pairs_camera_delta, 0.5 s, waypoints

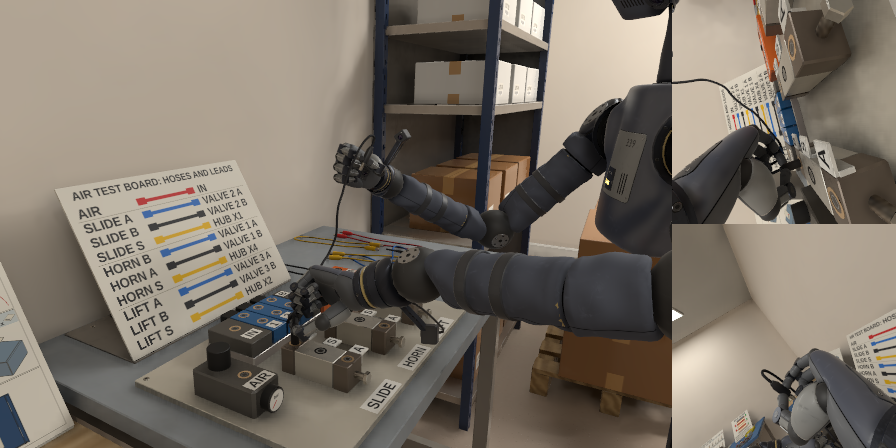R 51 -110 868, 14 19 -97, -89 -40 -21, 0, tips 18 35 106, 19 55 107, 7 45 62, -10 43 56, -22 42 51. L -71 157 733, -83 55 -6, 25 27 -93, 0, tips 19 -35 107, 19 -55 109, 6 -45 62, -11 -42 56, -22 -42 51. Base. Camera 1251, 0 -97 -25

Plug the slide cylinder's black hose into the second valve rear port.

R: position x=+1 y=+0 z=+0 grip=-1 thumb thumb_x=+3 thumb_y=+18 thumb_z=-9 index index_x=+5 index_y=-19 index_z=-15 middle middle_x=+0 middle_y=-1 middle_z=+1 ring ring_x=+0 ring_y=+0 ring_z=+0 little little_x=+1 little_y=-1 little_z=+1 | L: position x=+1 y=-5 z=-1 rotation rx=+0.1 ry=+0.0 rz=+0.0 thumb thumb_x=+1 thumb_y=-15 thumb_z=-9 index index_x=+4 index_y=+17 index_z=-10 middle middle_x=+0 middle_y=-1 middle_z=-1 ring ring_x=+0 ring_y=+0 ring_z=+0 little little_x=+0 little_y=+0 little_z=-1 | base forward=+0 left=+0 turn_left=+0.0
